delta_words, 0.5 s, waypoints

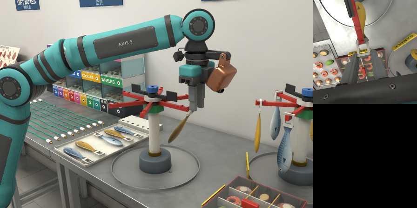R 109 263 791, 0 100 0, 67 0 74, 24. Base. Camera 528, -1 31 95, 100 3 0

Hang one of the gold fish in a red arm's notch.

R left 14 away 13 close 2 B500500500
